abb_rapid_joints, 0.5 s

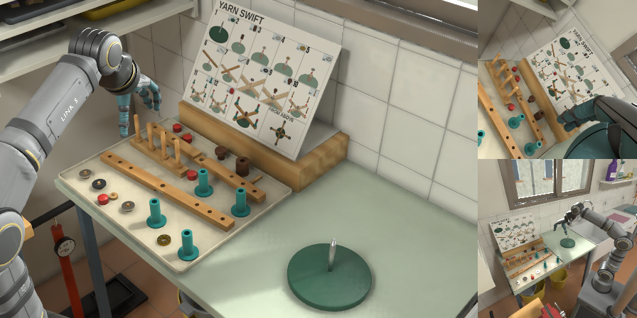R joints -3 -13 -3 87 -1 70 0, 428 12 386, 0 0 -100, 100 0 0, 81, tips 13 -10 103, 18 89 104, 3 90 105. Torso joints 529. Base. Camera -333 -523 991, 73 32 -61, 40 -92 0
MoveAbsJ [-3.0,-13.1,-2.6,86.6,-0.8,69.5,0.3], vmax, fine, tool0;
g_MoveTo 80.6;
Set_thumb [12.6,-10.3,103.3];
Set_index [17.8,89.0,104.3];
Set_middle [3.4,89.6,105.3];
Set_torso [529.2];
Set_base [0.0,0.0,0.0];

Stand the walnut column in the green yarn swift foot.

MoveAbsJ [-3.0,-12.7,-2.5,86.4,-0.8,69.4,0.3], vmax, fine, tool0;
Set_base [19.8,10.0,-2.6];
